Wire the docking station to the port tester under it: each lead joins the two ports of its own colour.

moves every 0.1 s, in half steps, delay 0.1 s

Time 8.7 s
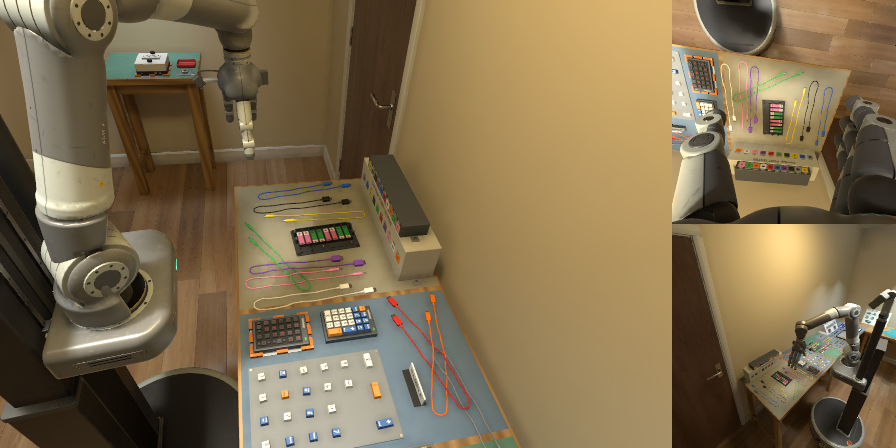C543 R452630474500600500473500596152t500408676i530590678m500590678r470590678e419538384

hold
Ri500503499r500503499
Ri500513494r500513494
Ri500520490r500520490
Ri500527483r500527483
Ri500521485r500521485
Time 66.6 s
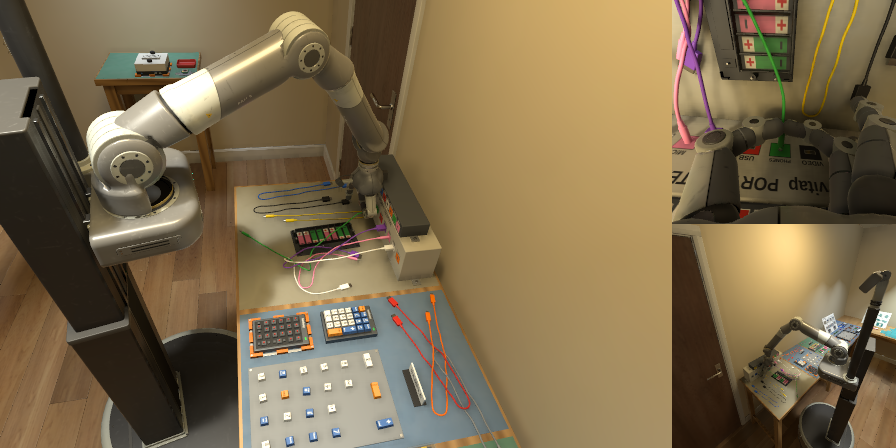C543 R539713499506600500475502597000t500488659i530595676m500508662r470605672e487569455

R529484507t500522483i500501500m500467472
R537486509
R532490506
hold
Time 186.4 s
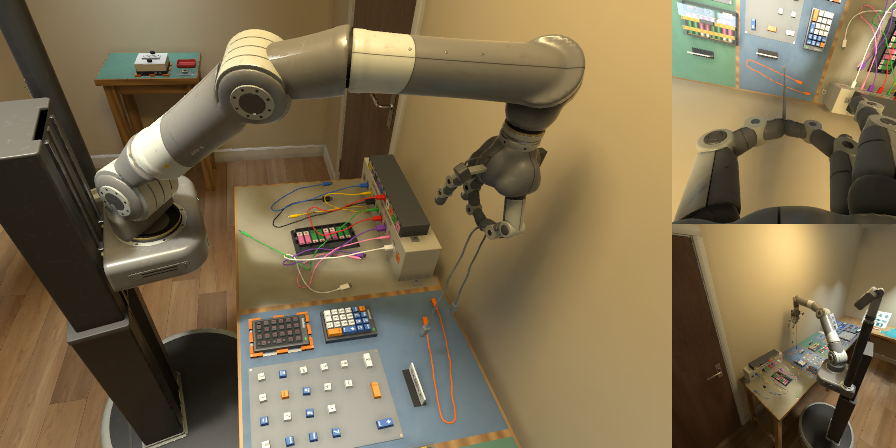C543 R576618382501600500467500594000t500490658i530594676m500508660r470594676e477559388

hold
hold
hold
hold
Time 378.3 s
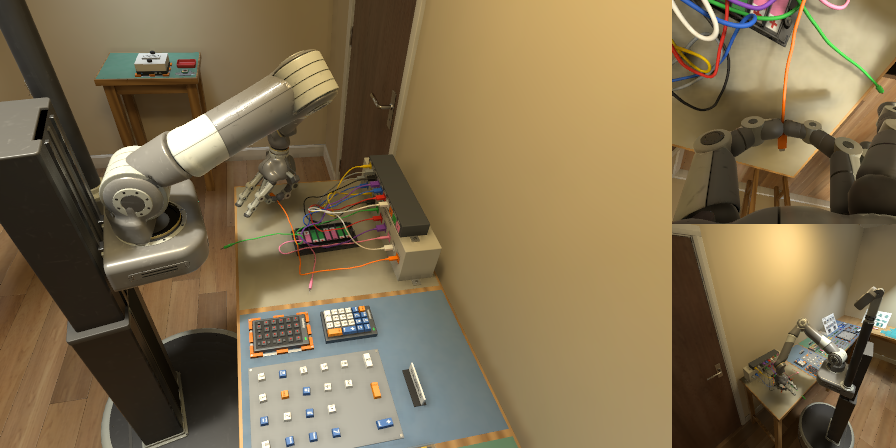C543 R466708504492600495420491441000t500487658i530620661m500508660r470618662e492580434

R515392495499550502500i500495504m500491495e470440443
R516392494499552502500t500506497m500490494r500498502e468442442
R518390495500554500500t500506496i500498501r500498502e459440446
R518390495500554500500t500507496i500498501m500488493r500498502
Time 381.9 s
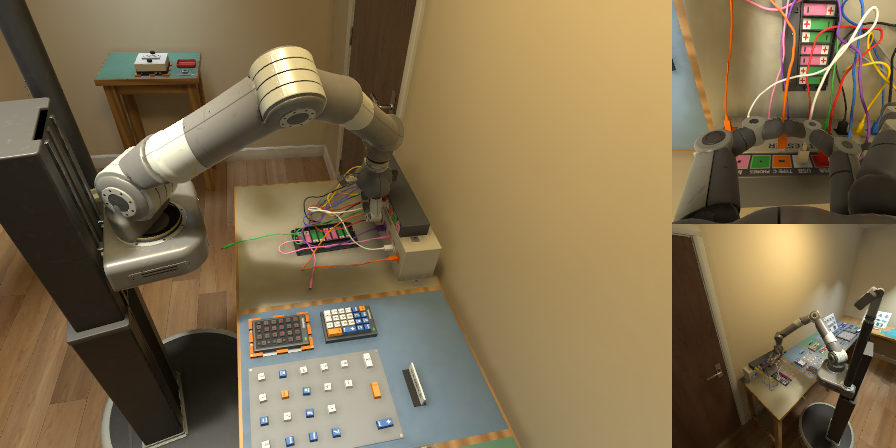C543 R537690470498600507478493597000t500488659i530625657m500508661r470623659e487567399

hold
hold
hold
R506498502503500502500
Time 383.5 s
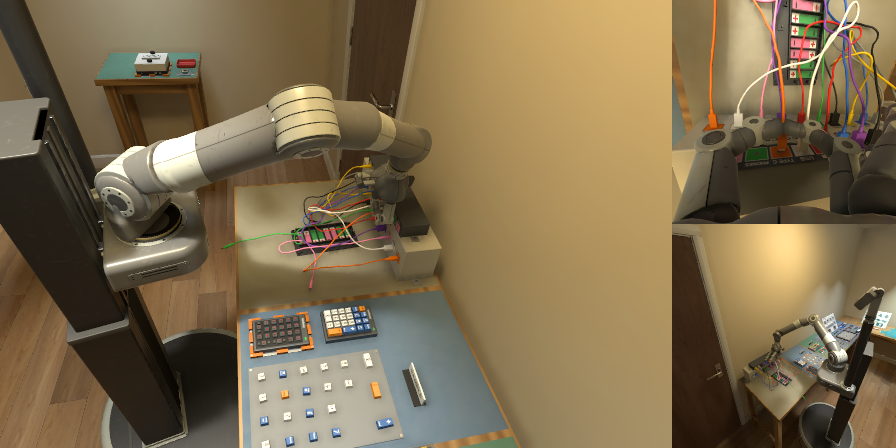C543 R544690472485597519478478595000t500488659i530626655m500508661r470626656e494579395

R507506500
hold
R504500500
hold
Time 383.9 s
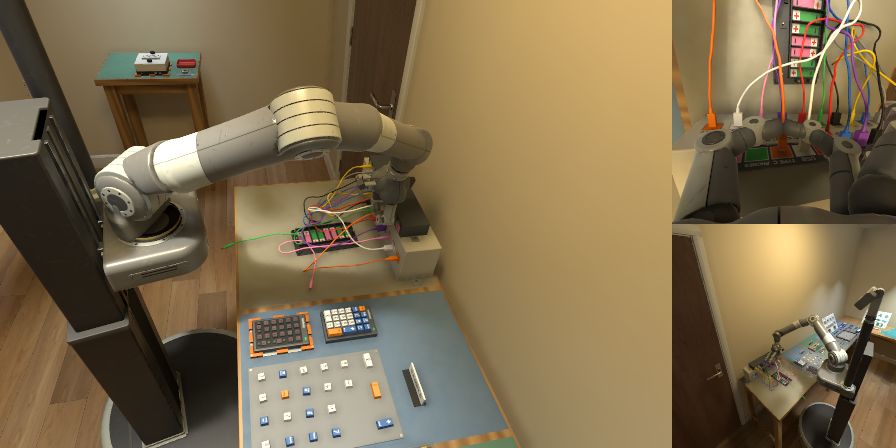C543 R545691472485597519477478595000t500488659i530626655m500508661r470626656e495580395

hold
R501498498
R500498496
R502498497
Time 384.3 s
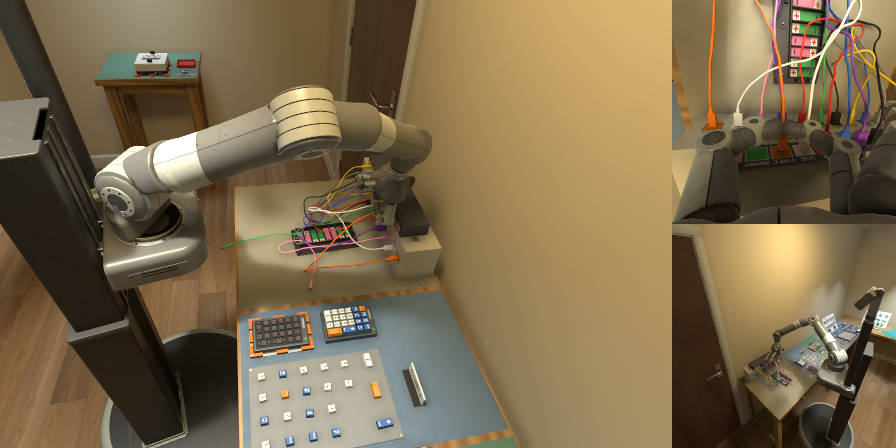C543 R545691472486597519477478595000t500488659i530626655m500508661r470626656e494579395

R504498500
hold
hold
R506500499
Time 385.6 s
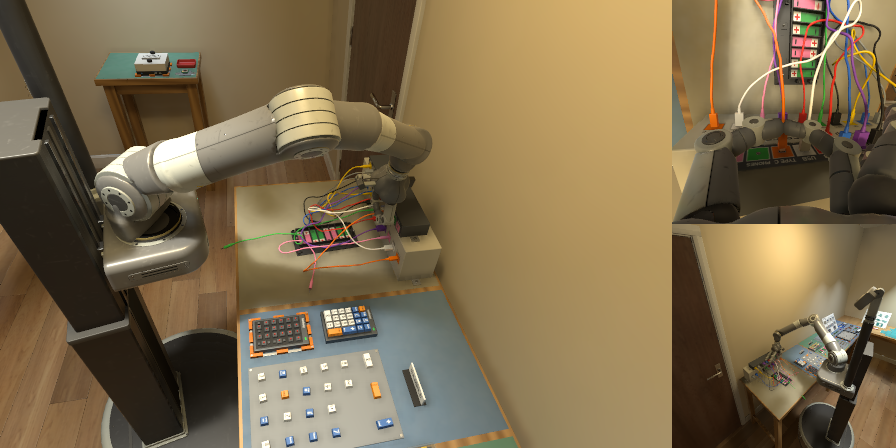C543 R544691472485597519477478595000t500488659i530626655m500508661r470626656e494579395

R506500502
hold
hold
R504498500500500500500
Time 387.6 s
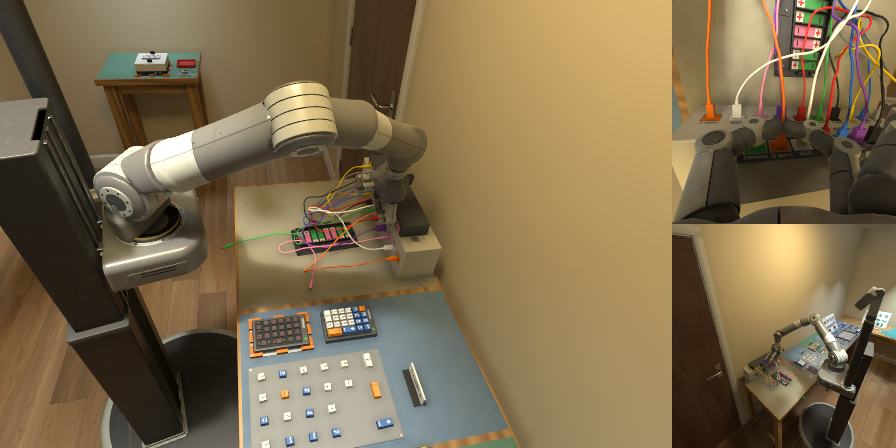C543 R546691473492598520474478594000t500488659i530626655m500507661r470626656e493577394

R535494508
hold
hold
R523496505502498497500t500495498i500499501m500509498r500499501
R514496504t500494498m500510498
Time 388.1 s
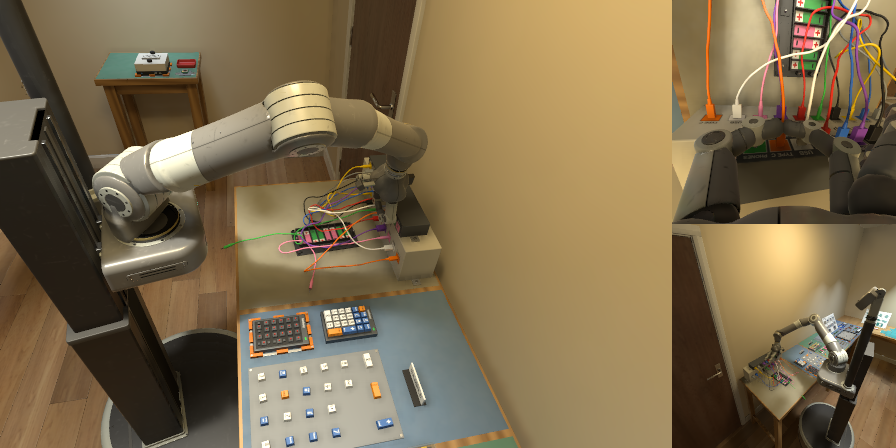C543 R546691473492598520474478594000t500488659i530626655m500507661r470626656e493578395

R504498500500500500500t500494498m500511498
R497494498t500495499m500505501
R494480494m500500501
R489464491t500499500m500498501e485482486
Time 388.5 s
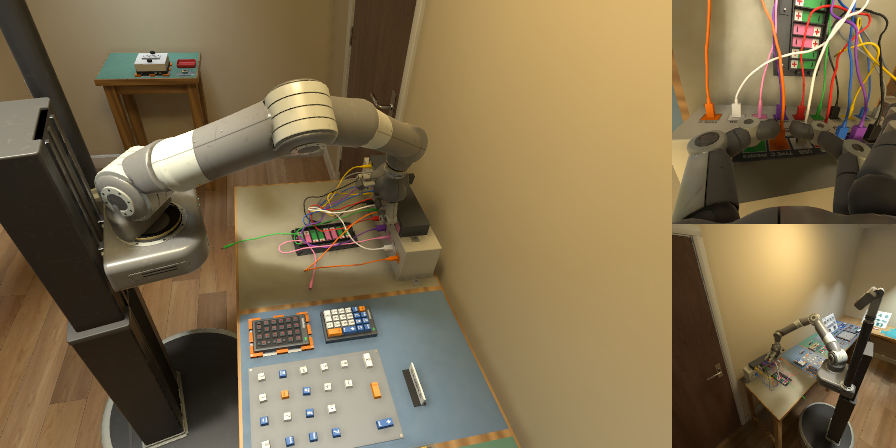C543 R546690473493598521474478594012t500482657i530625656m500517659r470625657e493576394

R468462491t500501501
R448470493t500502501
R447480495
R458490495
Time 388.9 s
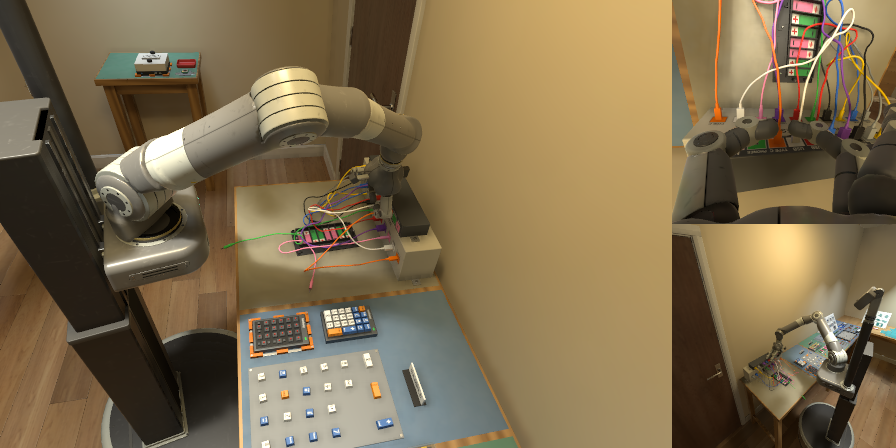C543 R540683471493598521474478594011t500481658i530625656m500515660r470625657e487570390

R479496499
hold
R500500500
hold
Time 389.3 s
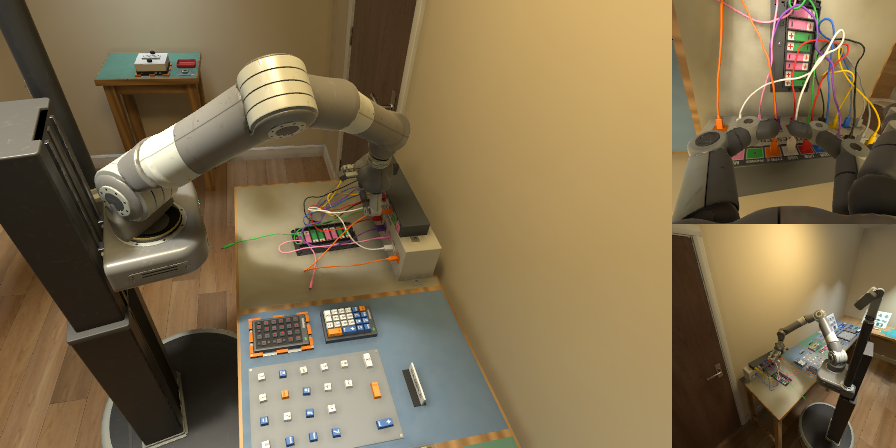C543 R534681471493598521474478594009t500482658i530625656m500515660r470625657e484566389

hold
R500494500e501496498
R500482500e501484498
R500470500e502470501
R500460500e500460500
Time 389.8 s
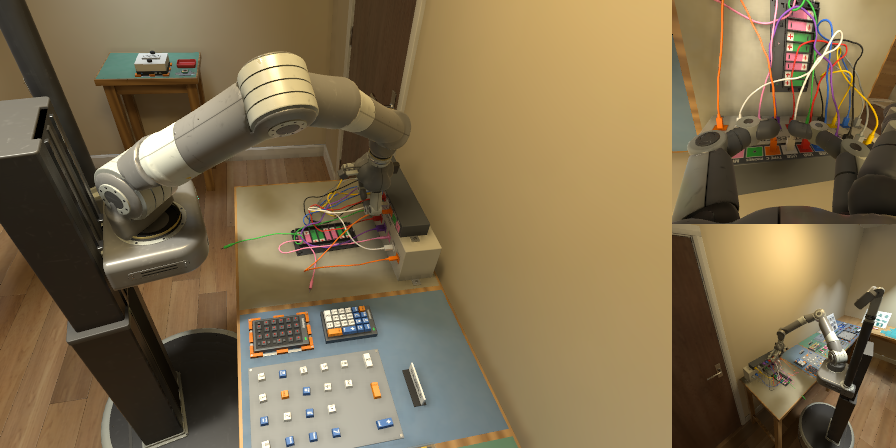C543 R534680471493598521474478594009t500482658i530625656m500515660r470625657e484565389

R500450500e498456499
R500448500e496454500
R500454500e497458501
R500460500e500462500
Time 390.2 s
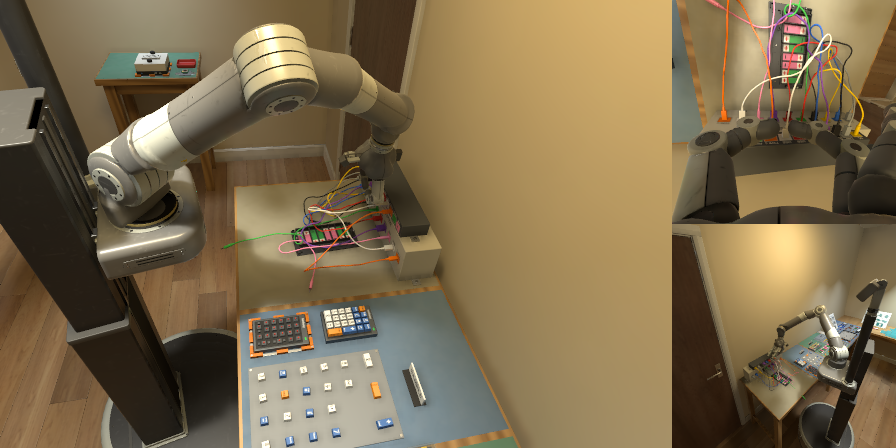C543 R534669470493598521474478594009t500482658i530625656m500515660r470625657e484555389

R500464500e502464501
R500462500e502462501
R500460500e502460501
R500460500e502460501
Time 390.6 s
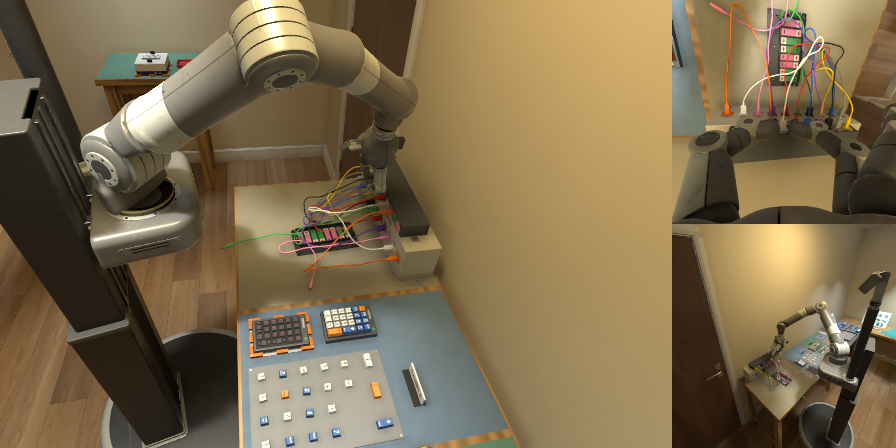C543 R534660470492598521474478594009t500482658i530625656m500515660r470625657e484546389

R500460500e500460500
R500460500e500460500
R500462500e502460501
R500460500e502460501
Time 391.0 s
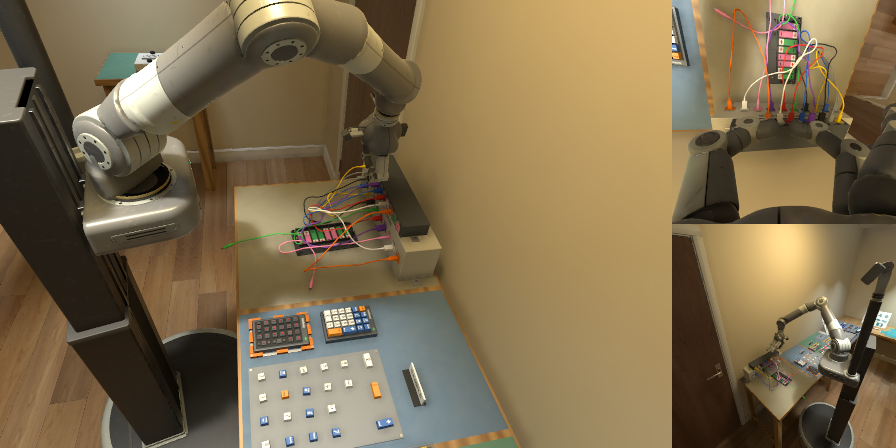C543 R534651471493598521474478594009t500482658i530625656m500515660r470625657e484537389

R500460500e500460500
R500466500e503464499
R500478500e504472500
R500490500e503486502
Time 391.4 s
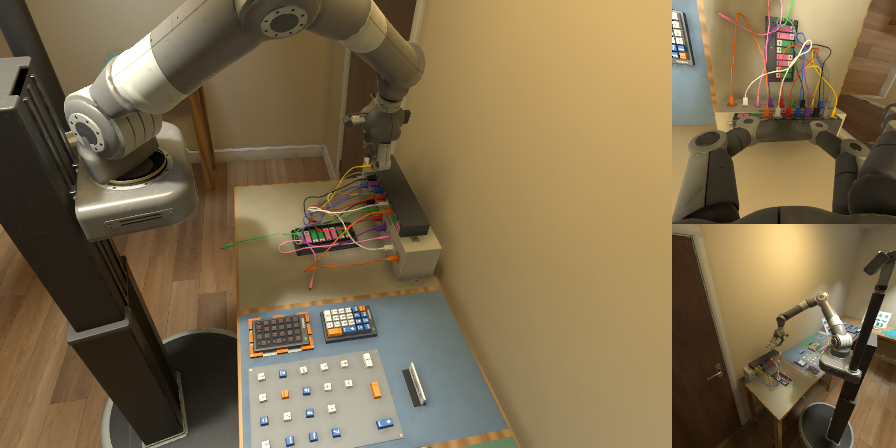C543 R534643471493598521474478594009t500482658i530625656m500515660r470625657e484528389

hold
hold
hold
hold
R484510499499516502500
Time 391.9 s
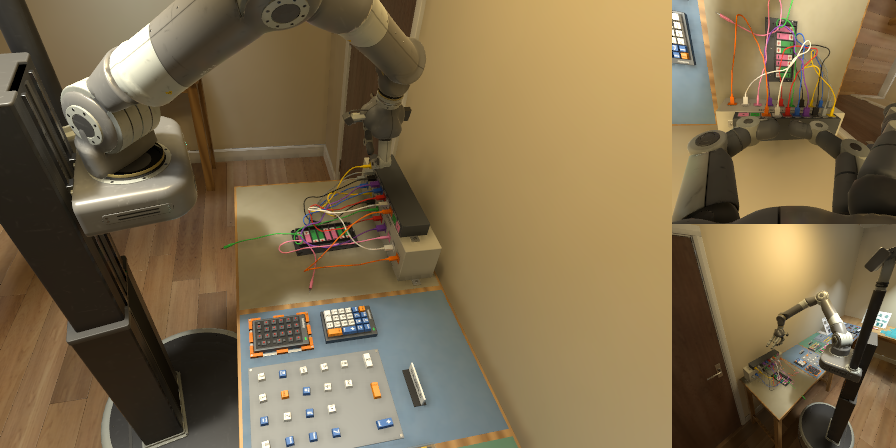C543 R534642471493598521474478594009t500482658i530625656m500515660r470625657e485527389

R465522499497532501500
R443536500497550501500e465446544
R428544502496564502500e449428584
R428546502496570502500e448436590
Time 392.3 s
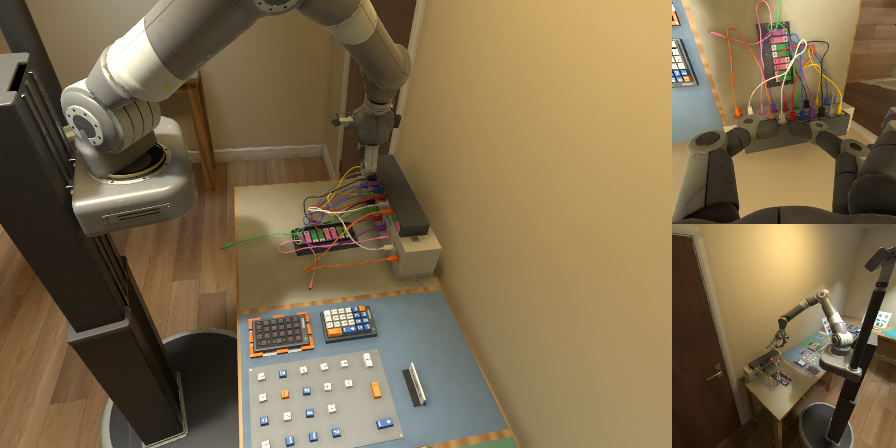C543 R527647470496598520497479598009t500482658i530625656m500515660r470625657e480521394

R431544501496568502500
R434542499496564502500
R437540498498560503500
R440538502498558503500
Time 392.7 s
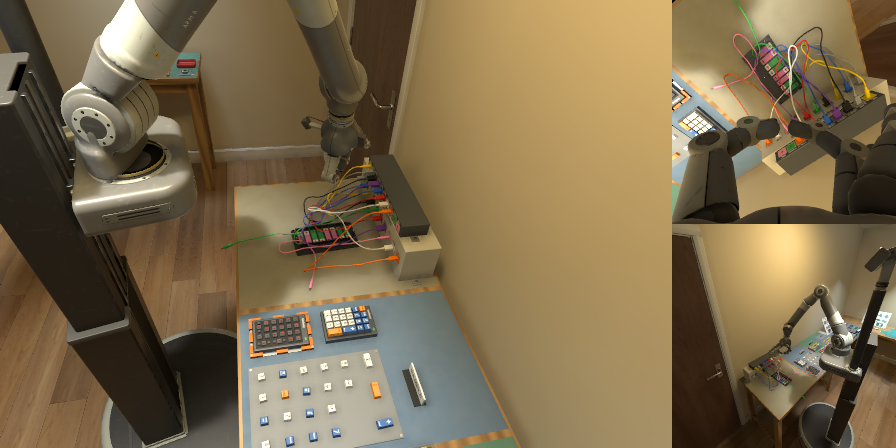C543 R512657470504598517547483587009t500482658i530625656m500515660r470625657e471510412

R442538501498554503500
R445536501498552503500
R445536501498552503500
R445536501499554502500
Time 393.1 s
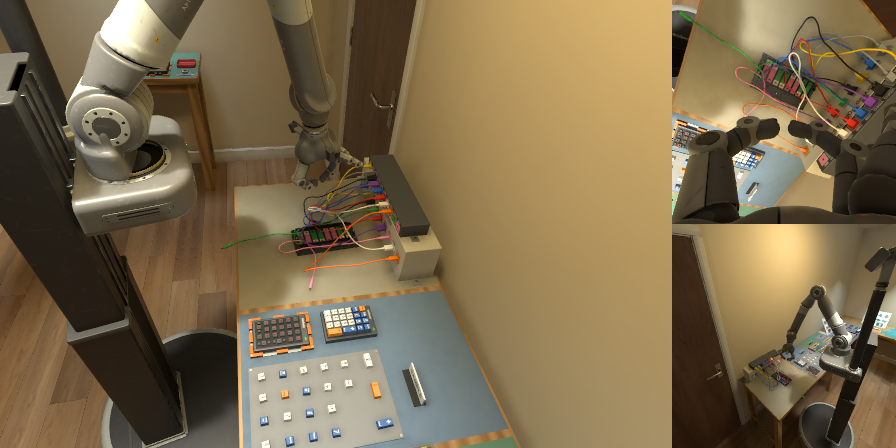C543 R499666470508599513579485559009t500482658i530625656m500515660r470625657e465508428

R442536501499554502500
R441538500500556504500
R434544499500564504500
R427550499501572503500
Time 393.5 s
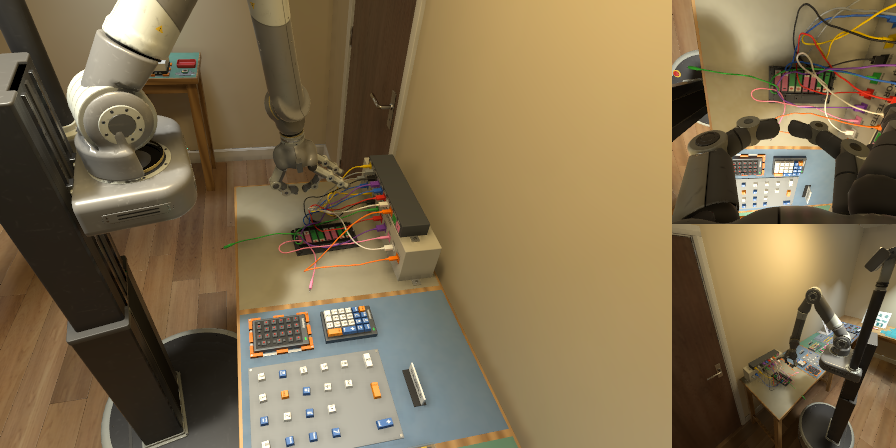C543 R486674470511599509597488521009t500482658i530625656m500515660r470625657e459510446

R421552502502576504500
R419554501502576504500
R422554500503576502500
R422554500505576503500
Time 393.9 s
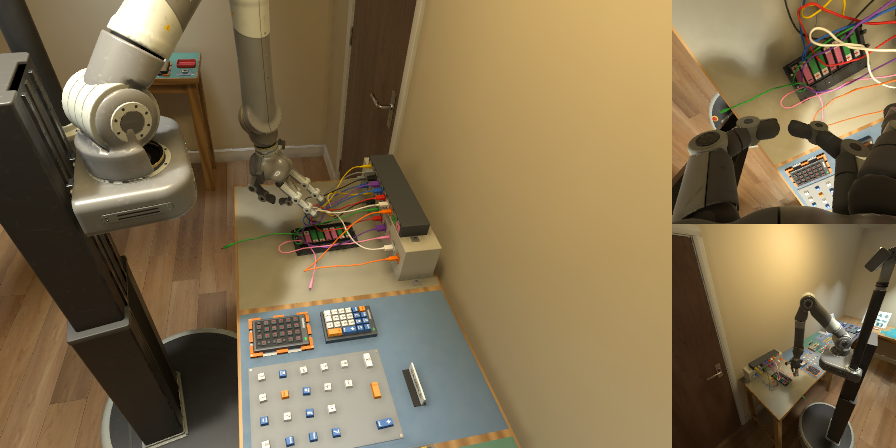C543 R469686470511599504593491463009t500482658i530625656m500515660r470625657e454519464

R419552501505576503500
R420552499504576500500
R426550498504574500500e520564539
R433546501506566502500e526564530
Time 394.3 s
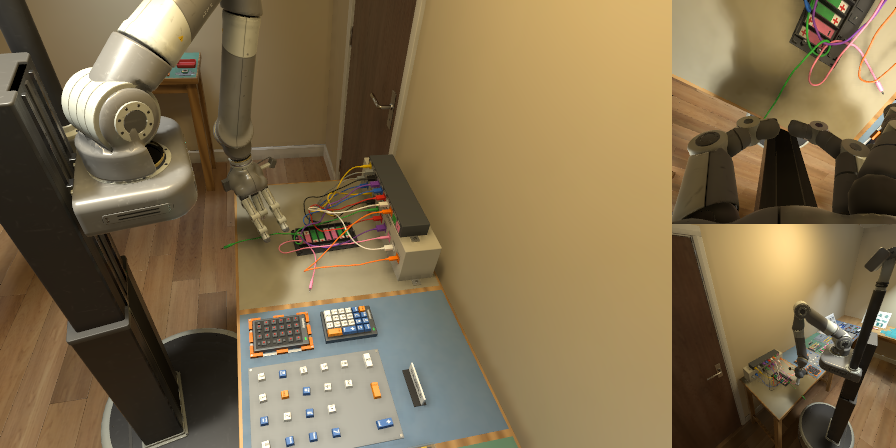C543 R452698469511599500556494418009t500482658i530625656m500515660r470625657e456531475

R450534501504548500500e519550522
R468520499503532499500
R486508500
R497502501
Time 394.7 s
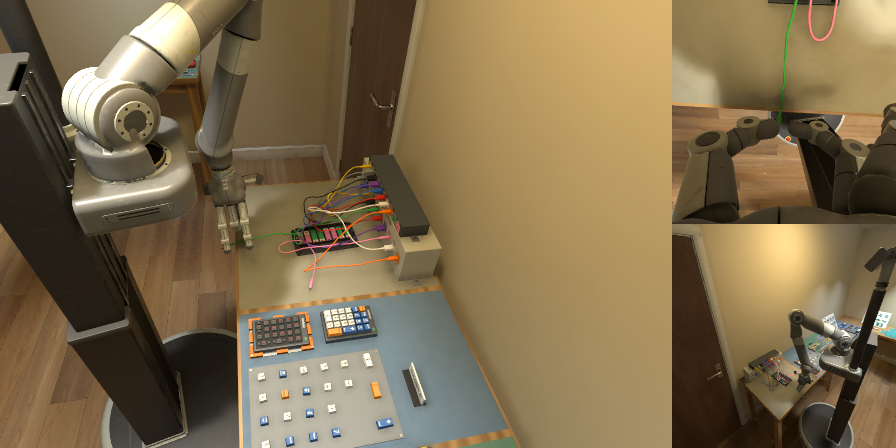C543 R440706469511599498520496402009t500482658i530625656m500515660r470625657e459543481

hold
hold
hold
R491516499502500494500
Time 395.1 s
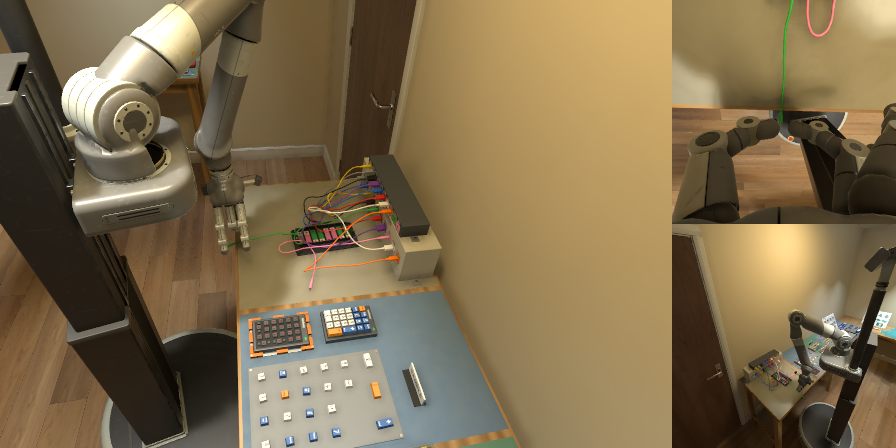C543 R440706469511599499519496402009t500482658i530625656m500515660r470625657e460543481

R481536497504500486500
R476548497505498482500
R473550497504498479500
R477552495503498481500
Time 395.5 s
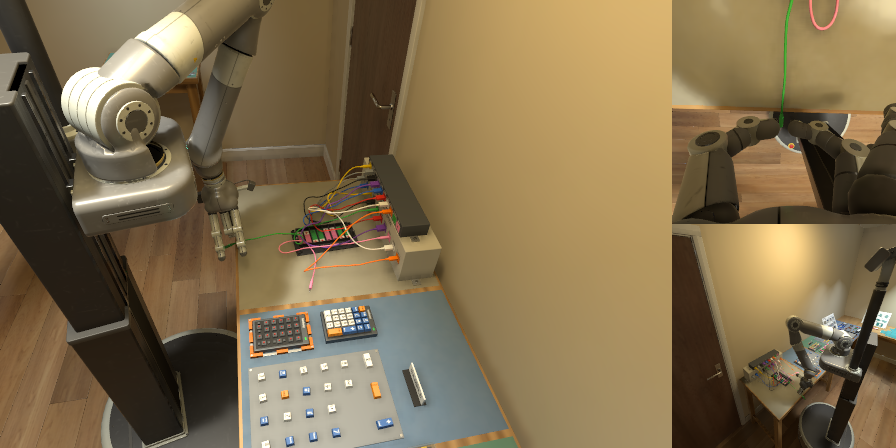C543 R437713469520598501519497402009t500482658i530625656m500515660r470625657e457554488

R486552496502498485500
R498548499501500491500
R509542501
R509530501
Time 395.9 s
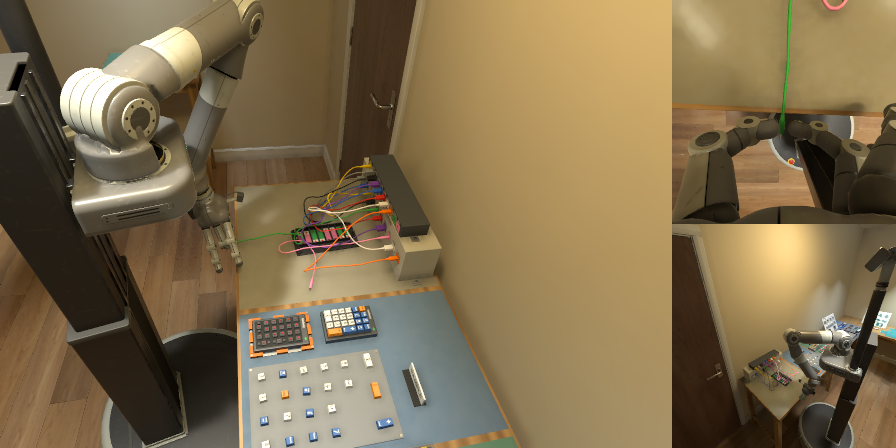C543 R434724468530595503519496402009t500482658i530625656m500515660r470625657e449572497

R506518499
hold
hold
R503504499t500501500i500499501m500497499r500499501
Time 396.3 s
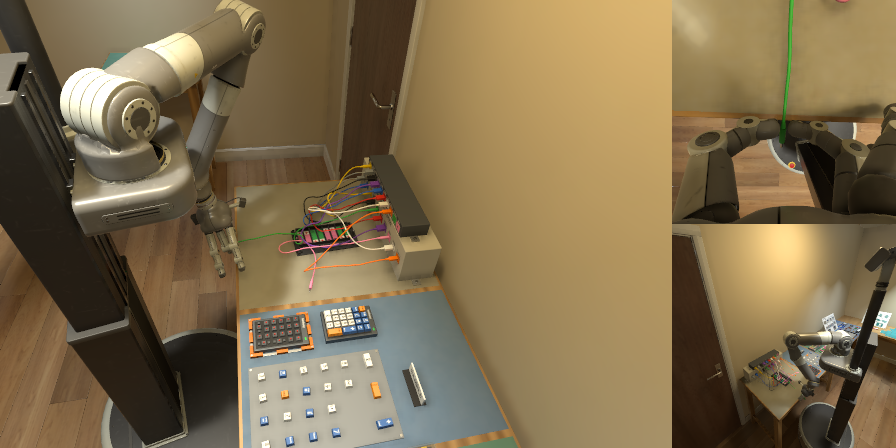C543 R435728468531595503519497402009t500483657i530625656m500515660r470625657e450576498

R503504499500500500500t500503499i500496504m500493497r500496504
Rt500505497i500493506m500490495r500492507
R502502497t500499501i500501499m500503501r500501499
Rt500498502m500506503
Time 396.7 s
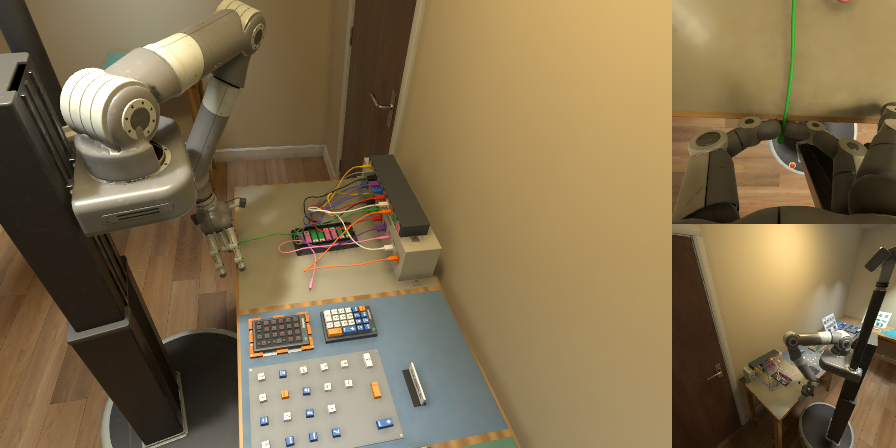C543 R435729469531595503520497402002t500484656i530621660m500510657r470621660e450576498

Rt500498503m500506503
Rt500498503
Rr500503497
hold
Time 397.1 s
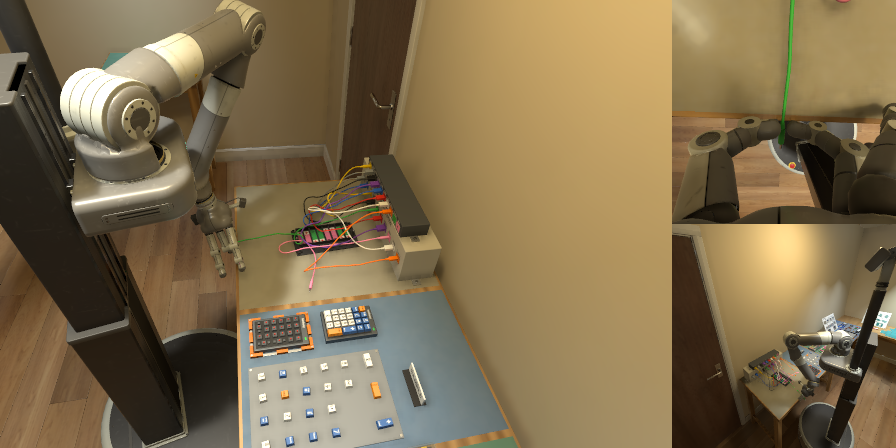C543 R435728468531595503519497402007t500484657i530624657m500514659r470622659e450576497

Rr500502498
Rt500504501m500496501
hold
hold
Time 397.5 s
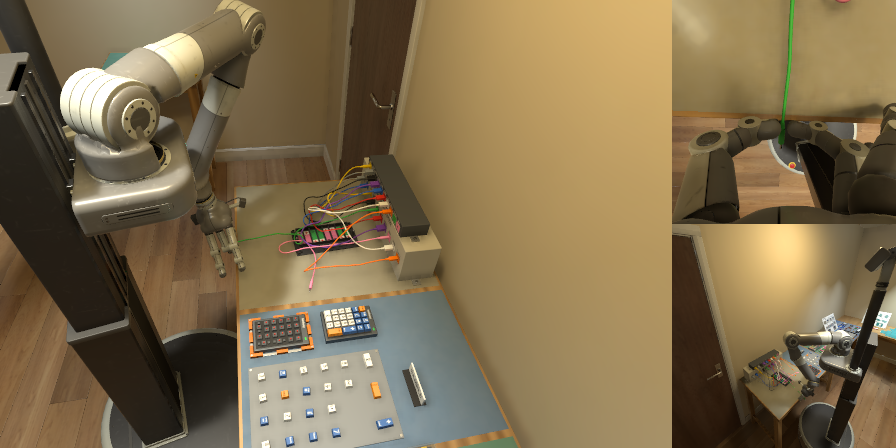C543 R435728468531595503519497402006t500484657i530624657m500514660r470622660e450576497

Rt500504500m500495500
Rt500499500m500499500
Rt500507495i500496504m500486492r500500499
Rt500514490i500494505m500476483r500497502
Rt500519487i500493506m500469477r500494505
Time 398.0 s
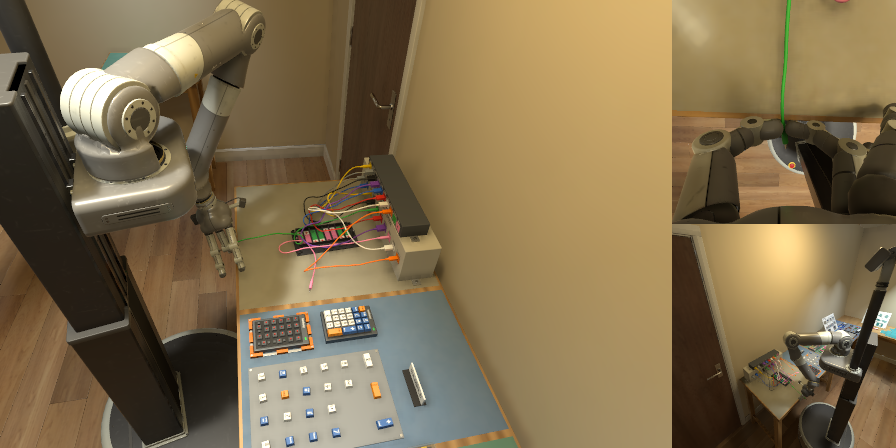C543 R435728468531595503519497402001t500487657i530624657m500511660r470621660e450576498

R500498500i500492506r500494504
R500490500t500519487i500492506r500495503
R503482499498500506500i500492506m500469476r500496502
R509476501498500511500t500520486i500492505
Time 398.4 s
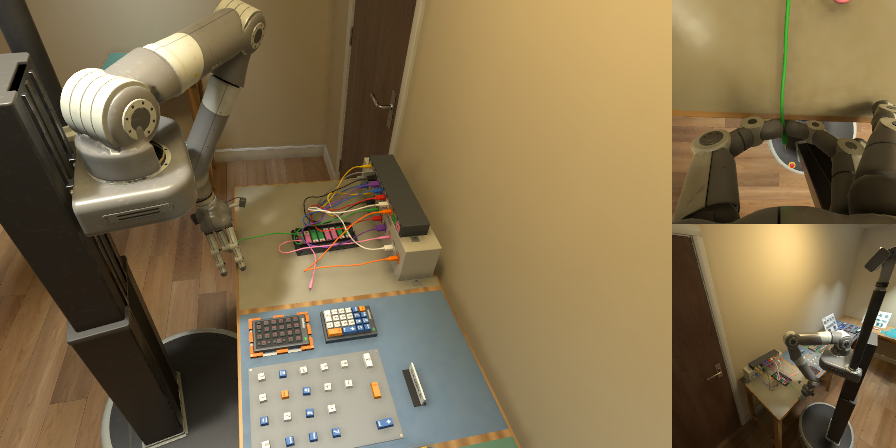C543 R435728468531595503519497402001t500487658i530614665m500511660r470609670e450575497

R512478503499500513500i500492505r500503498
R511482502499500513500i500492505
R507488500497500508500i500492505r500504497
R504494500t500521484i500493504m500470477
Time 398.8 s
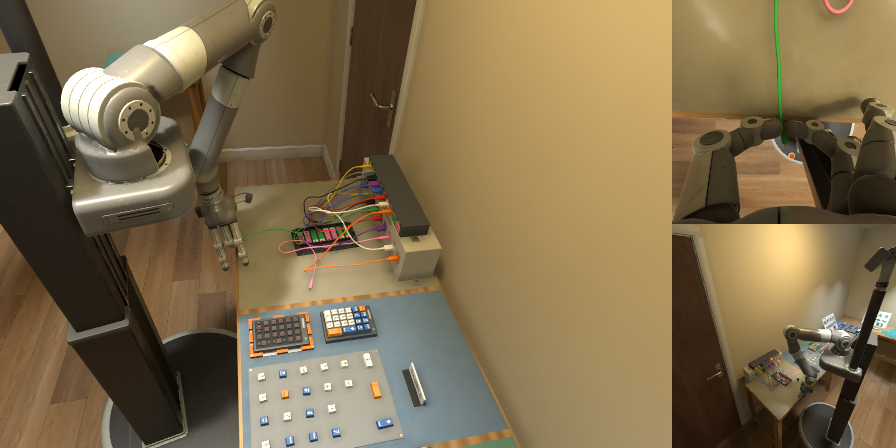C543 R437723469522598502520497402000t500487658i530605671m500508659r470604673e457567492

hold
R500500500
hold
hold
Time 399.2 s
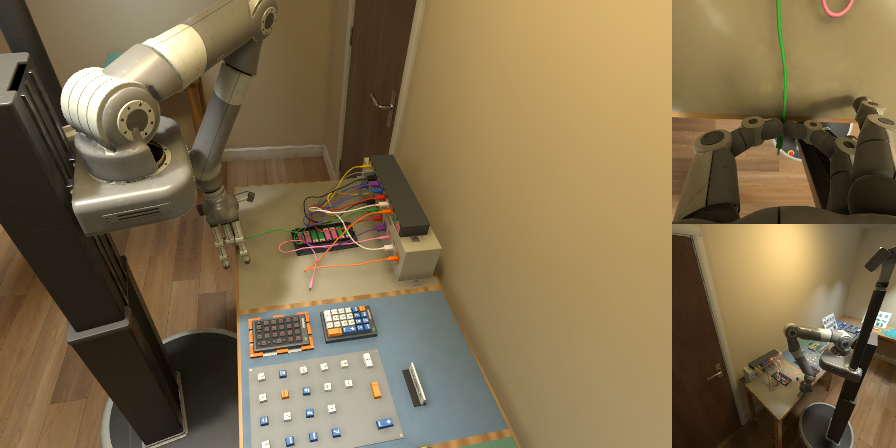C543 R437722469521598501520496402000t500487658i530598675m500508659r470602674e458565491

R503498499501500503500
R513482499498492506500
R528462497498482511500
R543444492497474517500
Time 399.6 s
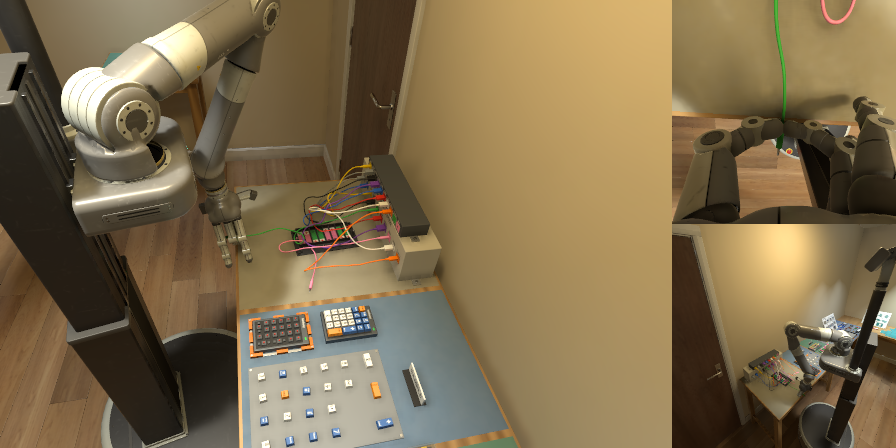C543 R439719469518598501524496403000t500487658i530598675m500508659r470602674e460563490

R556430490494466520500
R560424488494462517500
R561422489493458515500
R560420488494452510500
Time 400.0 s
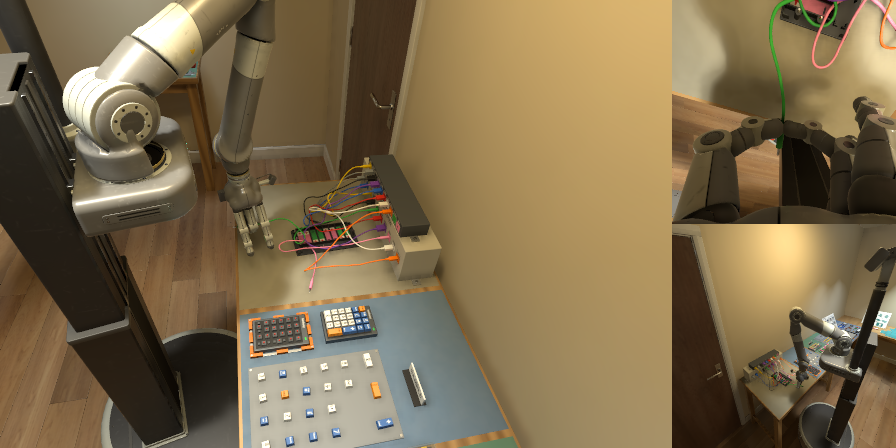C543 R451704467505600500549497413000t500487658i530598675m500508659r470602674e465541476

R562420487495446504500
R563420486496444502500
R563420486497442501500
R561422486500440500500
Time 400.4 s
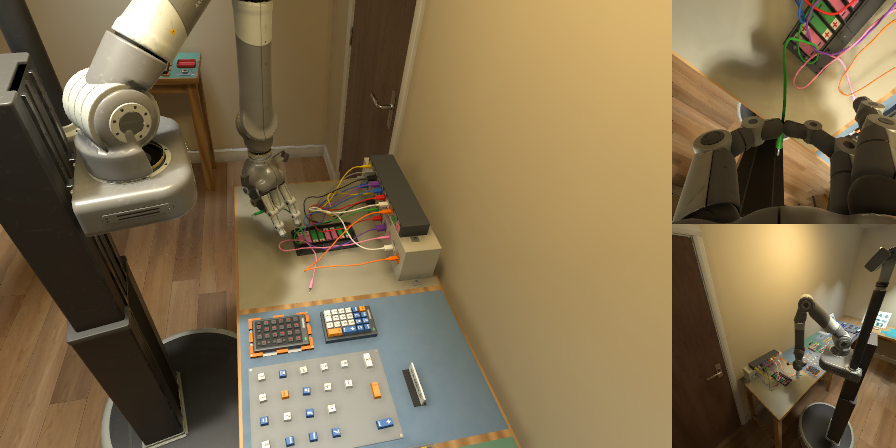C543 R465686464502600498581497441000t500487658i530598675m500508659r470602674e458520463

R561426486500440500500
R558434487500440500500
R554440489500440500500
R551444490498440499500
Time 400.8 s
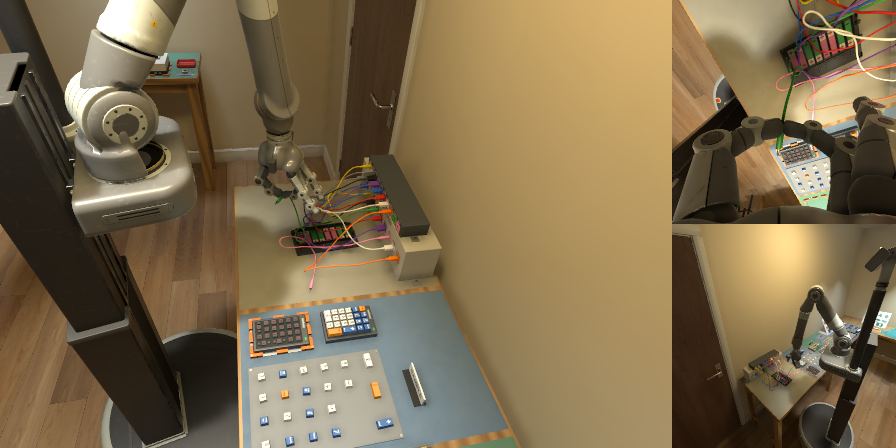C543 R478670461503600500599497484000t500487658i530598675m500508659r470602674e454507446

R549448490498442499500
R539458494500454500500
R529470495500468500500
R515484498500482500500
